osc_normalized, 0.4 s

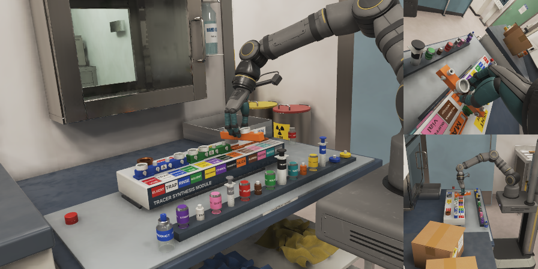R 498 56 912, 1 -9 -100, -9 99 -9, 14, tips 13 21 105, 19 48 105, 5 48 105. Base. Camera -170 691 1145, 77 -59 -25, -62 -78 -7

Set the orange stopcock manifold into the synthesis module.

[0.053, -0.093, 0.002, 0.000, 0.007, -0.443, 0.99, 0.000, 0.000, 0.000, 0.000, 0.000, 0.000, -0.001, -0.006, -0.003, 0.000, 0.000, 0.000]
